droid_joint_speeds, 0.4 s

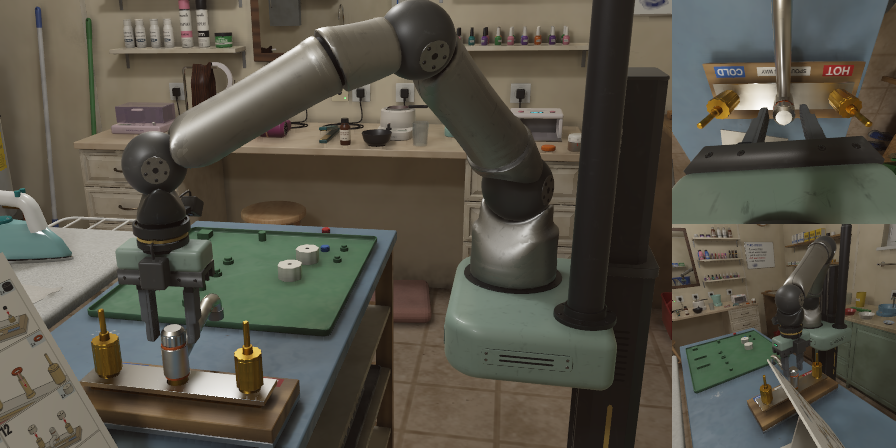R joints -66 43 -33 80 25 64 114, 466 427 119, 0 0 -100, -100 -9 0, 44. Torso joints 526. Base. Camera 48 1176 538, 24 -92 -32, -97 -24 -3

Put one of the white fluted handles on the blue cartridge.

[0.00, -0.15, -0.04, -0.06, -0.08, 0.19, 0.00, 0.60, 0.000, 0.000, 0.000, 0.000]
